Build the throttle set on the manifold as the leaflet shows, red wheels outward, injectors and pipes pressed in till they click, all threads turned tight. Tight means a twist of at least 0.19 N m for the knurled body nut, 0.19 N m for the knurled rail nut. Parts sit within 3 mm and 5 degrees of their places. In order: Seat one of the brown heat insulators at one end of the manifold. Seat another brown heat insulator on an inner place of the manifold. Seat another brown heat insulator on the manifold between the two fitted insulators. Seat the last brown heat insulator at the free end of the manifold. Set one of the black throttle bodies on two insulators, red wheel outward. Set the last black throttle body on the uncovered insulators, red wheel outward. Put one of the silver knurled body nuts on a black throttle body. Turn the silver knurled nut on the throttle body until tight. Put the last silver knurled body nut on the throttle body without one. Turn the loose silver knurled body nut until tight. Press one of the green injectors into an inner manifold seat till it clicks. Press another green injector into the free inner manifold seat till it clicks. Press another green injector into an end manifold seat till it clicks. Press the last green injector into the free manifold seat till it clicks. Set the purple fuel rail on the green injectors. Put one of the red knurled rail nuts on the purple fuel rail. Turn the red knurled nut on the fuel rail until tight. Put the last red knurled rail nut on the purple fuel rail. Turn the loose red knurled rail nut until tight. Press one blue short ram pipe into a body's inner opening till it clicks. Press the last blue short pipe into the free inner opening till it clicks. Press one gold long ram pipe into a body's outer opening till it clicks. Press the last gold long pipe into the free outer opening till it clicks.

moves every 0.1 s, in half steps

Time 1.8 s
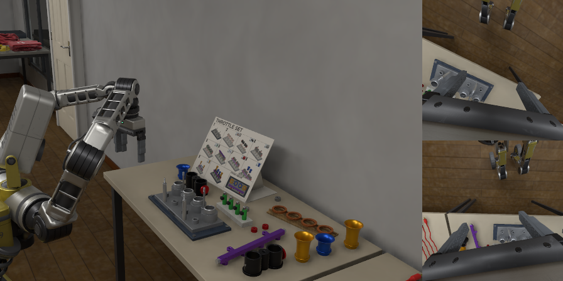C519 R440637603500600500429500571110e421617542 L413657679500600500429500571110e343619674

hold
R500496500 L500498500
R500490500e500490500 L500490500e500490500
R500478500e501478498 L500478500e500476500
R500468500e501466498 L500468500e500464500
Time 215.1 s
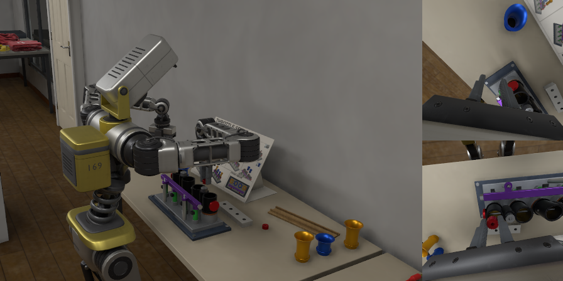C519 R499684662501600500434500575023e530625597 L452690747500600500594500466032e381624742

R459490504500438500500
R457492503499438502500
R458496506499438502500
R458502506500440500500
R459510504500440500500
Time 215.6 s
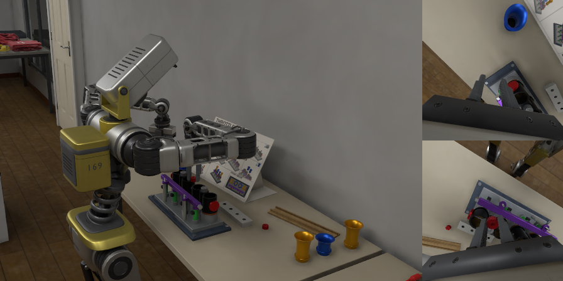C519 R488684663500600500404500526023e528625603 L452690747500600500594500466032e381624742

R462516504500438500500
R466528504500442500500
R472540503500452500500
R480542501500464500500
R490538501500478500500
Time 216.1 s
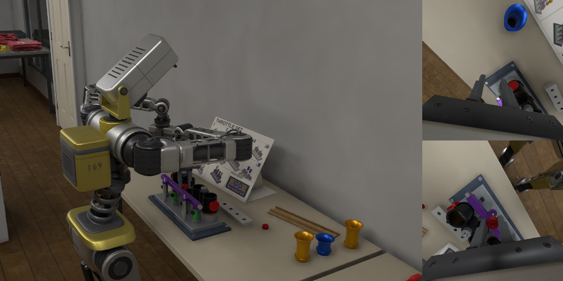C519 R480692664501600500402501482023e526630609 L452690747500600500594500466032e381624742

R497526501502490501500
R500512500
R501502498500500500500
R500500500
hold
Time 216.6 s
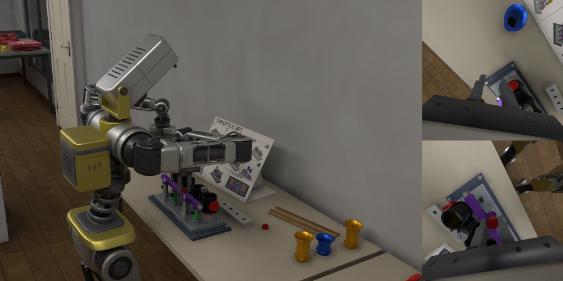C519 R480695664500600500402500479023e526631609 L452690747500600500594500466032e381624742

hold
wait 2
R501506498
R503514499497500501500
R503518499
R500516500
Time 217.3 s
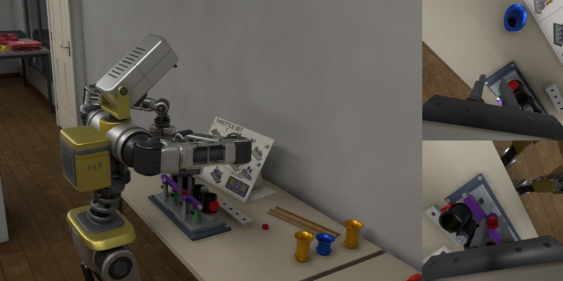C519 R480698664500600499402500480023e526633609 L452690747500600500594500466032e381624742

R500514500
R500514500
R500512500
R500508500
hold
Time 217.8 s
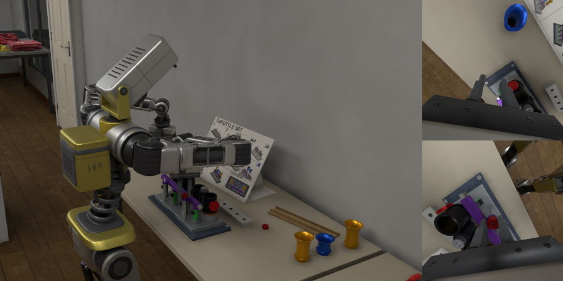C519 R480701664500600499402500480023e525634609 L452690747500600500594500466032e381624742

hold
R500502500500520500500
R500502500500546500500
R500502500501578498500
R500502500501602498500
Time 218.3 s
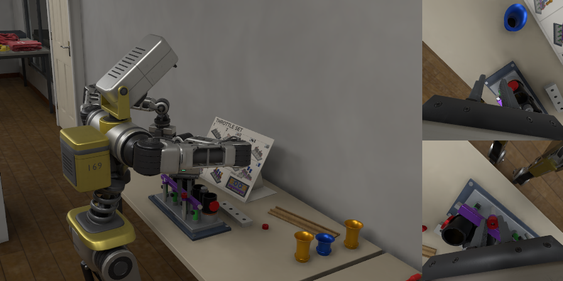C519 R480701664500600499402500521023e525635609 L452690747500600500594500466032e381624742

R500502500501614498500
R499502502501616498500
R499502502500616500500
R499502502498616499500
R499502502498616499500
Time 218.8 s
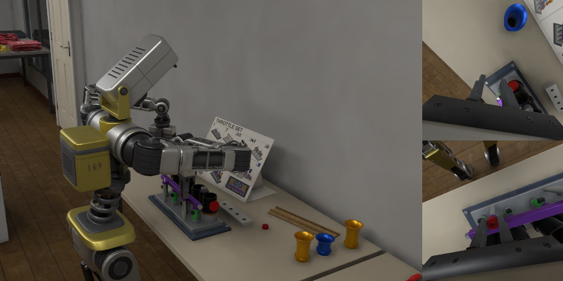C519 R480701664500600499471501596023e525639609 L452690747500600500594500466032e381624742

R499502502499616497500
R499502502499616497500
R499502502500616500500
R499502502500616500500
R501502503500616500500
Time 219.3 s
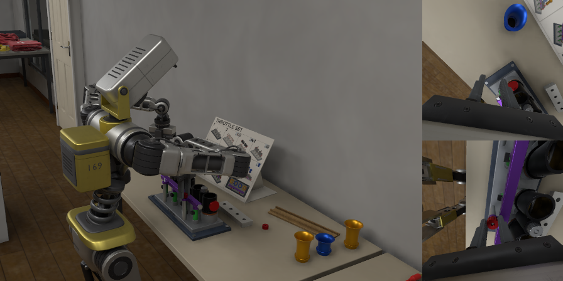C519 R480701664500600499570501571023e524644608 L452690747500600500594500466032e381624742

R501502503500616500500e498510499
R501502503501616498500
R501502503501616498500
R501502503500616500500
R502502501500616500500
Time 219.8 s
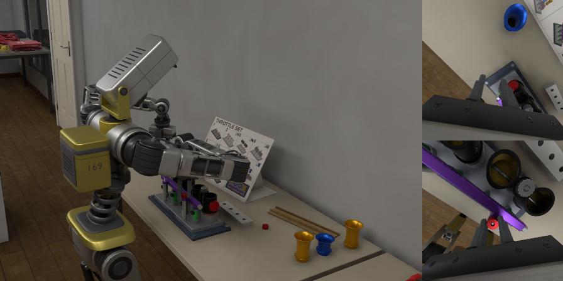C519 R480701665500600499596500473023e524647607 L452689747500600500594500466032e381624742

R502502501501616498500
R502500501501616498500
R502500501501616498500
R502500501498616499500
R502500501498616499500
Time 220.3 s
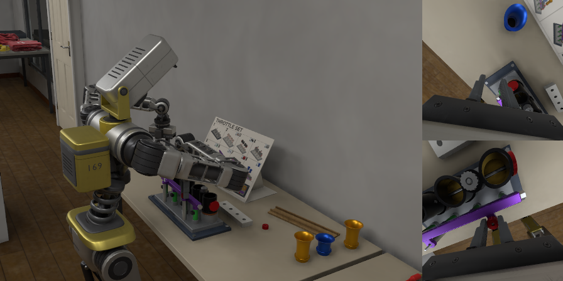C519 R480701664499600499523499403023e522654606 L452690747500600500594500466032e381624742

R502500501499616497500e496508499
R500500500499608497500
R500500500501568498500e500500500
R502500501500524500500
hold
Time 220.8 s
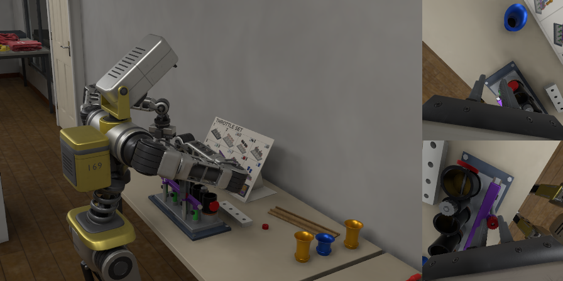C519 R480701664500600499462499408023e521655606 L452690747500600500594500466032e381624742

hold
R502500501500478500510
R502500501500452500500
R500500500500422500500
R498500499500398500500
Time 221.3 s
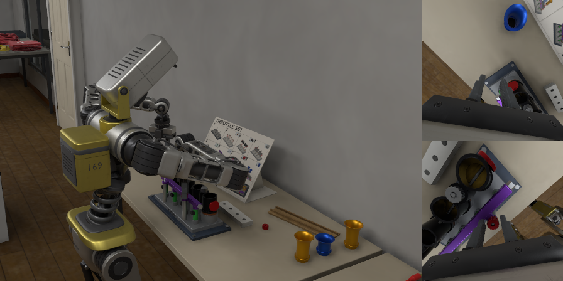C519 R480701664500600499504499400033e522653606 L452690747500600500594500466032e381624742

R500500500499386502500
R500500500499384502500
R500500500500384500500
R498500499502384501500
R500500500501384503500
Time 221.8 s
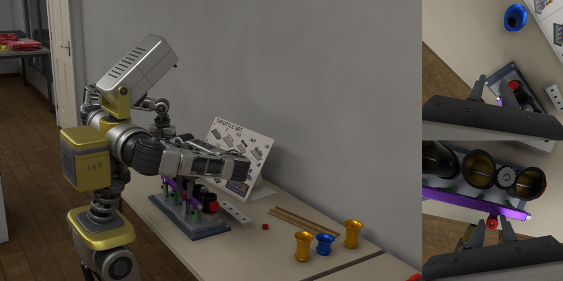C519 R480701664500600500590500456033e524647607 L452690747500600500594500466032e381624742

R500500500499386502500
R499500502500386500500
R499500502500384500500
R500500500500384500500
R500500500499384502500
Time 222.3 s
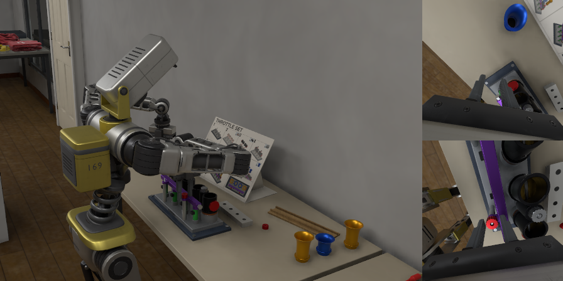C519 R480701664500600499581500558033e525642608 L452690747500600500594500466032e381624742

R500500500499384502500
R500500500501384503500
R500500500501386503500
R500500500500386500500
R500500500500384500500
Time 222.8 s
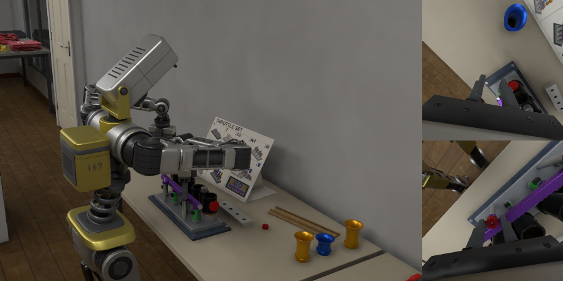C519 R480701664500600499488501599033e525638609 L452690747500600500594500466032e381624742

R498500499500384500500
R500500500499384502500
R500500500499384502500
R500500500499384502500
R498500499500384500500
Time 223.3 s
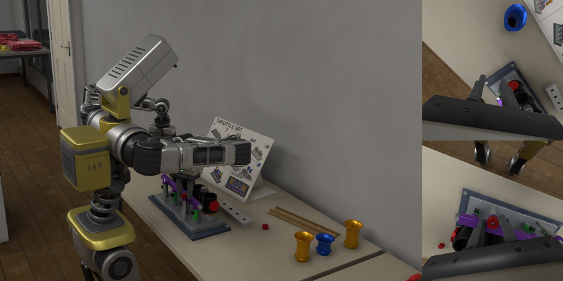C519 R480701664500600499407500536033e525634610 L452690747500600500594500466032e381624742

R499500502502386501500
R499500502501392503500
R500500500500432500500
R500500500500476500500
hold
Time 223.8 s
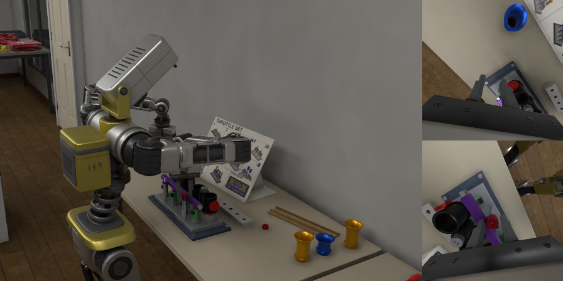C519 R480701664500600499403500475033e525633610 L452690747500600500594500466032e381624742

R500500500500500500500
R500500500500504500467
R500500500500522500500
R500500500500546500500
R500500500500576500500
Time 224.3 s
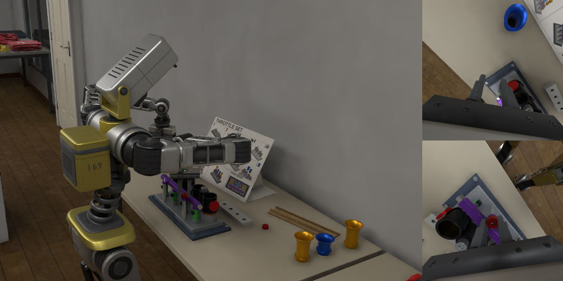C519 R480701664500600499400500499022e525633610 L452690747500600500594500466032e381624742

R500500500498602499500
R500500500498614499500
R500500500501616498500
R500500500499616497500
R500500500499616497500
